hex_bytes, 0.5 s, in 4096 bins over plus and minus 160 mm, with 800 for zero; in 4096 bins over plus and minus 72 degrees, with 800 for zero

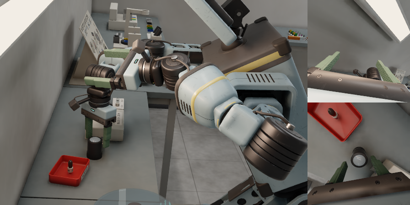R -122 636 1202, 0 100 1, -75 0 66, 70. L -108 344 1043, -92 13 36, 29 -36 89, 110. Camera 698, 3 38 92, 100 -9 0

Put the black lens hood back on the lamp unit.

8078029328008008005C1800800800800800800000
